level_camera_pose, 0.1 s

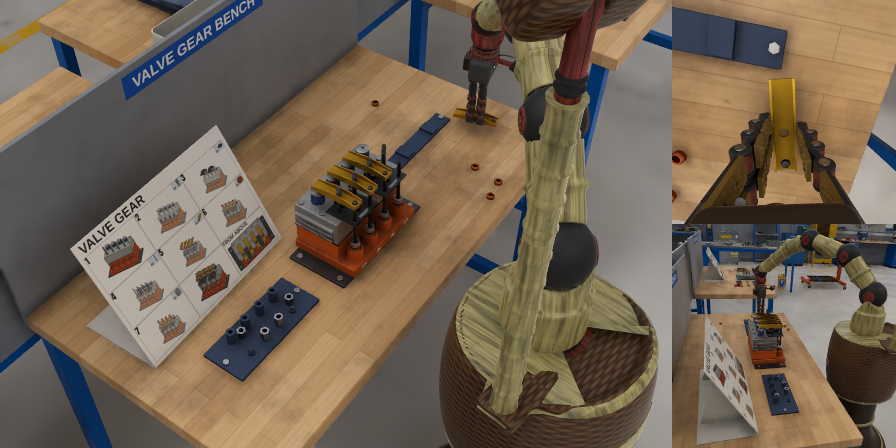R 325 1401 1725, 0 100 1, 40 -1 92, 26. Base. Camera 1451, -2 72 69, 100 2 0
R581850681500600501540499592026 B500500500

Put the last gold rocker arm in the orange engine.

R575842673500600501542499591018
